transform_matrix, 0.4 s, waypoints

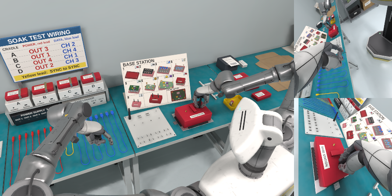R 582 -341 79, -1 0 -100, 83 56 -1, 6, tips 17 39 134, 26 61 135, 6 60 135, -11 47 60. L 512 321 231, 0 14 -99, -6 99 14, 0, tips 27 -85 102, 31 -119 131, 6 -44 70, -11 -41 63. Base. Camera -113 455 998, 65 -40 -65, -54 -84 -1
right matrix: -0.563 0.826 -0.010 0.582 0.826 0.563 -0.004 -0.341 0.003 -0.011 -1.000 0.079; gripper: 0.006; thumb: 0.017 0.039 0.134; index: 0.026 0.061 0.135; middle: 0.006 0.060 0.135; ring: -0.011 0.047 0.060
left matrix: -0.998 -0.065 0.000 0.512 -0.064 0.987 0.144 0.321 -0.010 0.144 -0.990 0.231; gripper: 0.000; thumb: 0.027 -0.085 0.102; index: 0.031 -0.119 0.131; middle: 0.006 -0.044 0.070; ring: -0.011 -0.041 0.063
base: 0.000 0.000 0.000

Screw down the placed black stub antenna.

right matrix: 0.120 0.993 -0.002 0.581 0.993 -0.120 -0.004 -0.340 -0.004 -0.002 -1.000 0.080; gripper: 0.000; thumb: 0.016 0.053 0.129; index: 0.024 0.054 0.132; middle: 0.006 0.055 0.133; ring: -0.011 0.046 0.061
left matrix: -0.998 -0.065 0.001 0.512 -0.064 0.987 0.145 0.321 -0.011 0.145 -0.989 0.231; thumb: 0.027 -0.085 0.103; middle: 0.006 -0.043 0.070; ring: -0.010 -0.040 0.064
